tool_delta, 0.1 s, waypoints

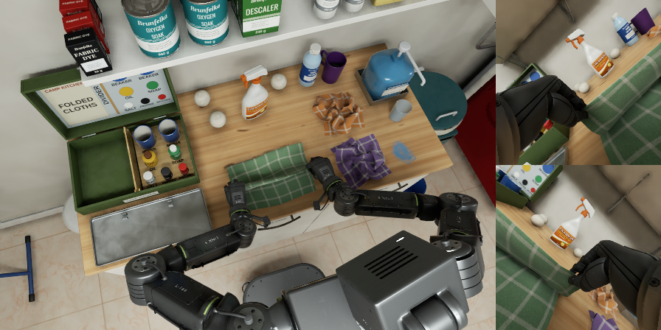R 220 1085 425, -21 86 47, -35 -51 78, 0, tips 13 28 104, 19 40 105, 2 37 105, -11 39 102, -23 40 92. L -22 1085 350, -9 86 50, 15 51 -85, 0, tips 13 -28 104, 18 -39 105, 5 -39 106, -11 -38 102, -23 -40 91. Base. Camera 2077, 1 93 37, 100 -1 0

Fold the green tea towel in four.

R497541483496502499500t503528488i496485492m502493496r500500500l500501500 L497459482495499499500t503475489i497515492m499509495r500500500l500500500 B500499500
